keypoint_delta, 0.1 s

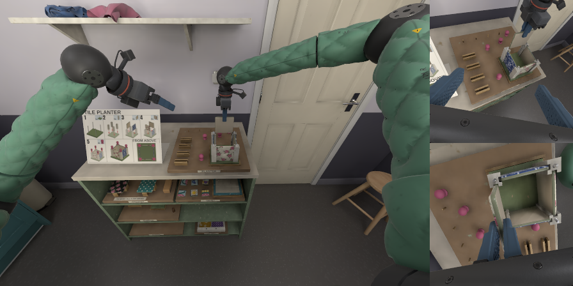R 51 387 717, 0 100 0, 1 0 -100, 8. L -193 211 498, 42 66 62, 84 -2 -54, 110. Base. Camera 622, 0 61 79, 100 0 0

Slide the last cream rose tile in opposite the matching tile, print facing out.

R500505499499499492499499509 L500500500 B500500500
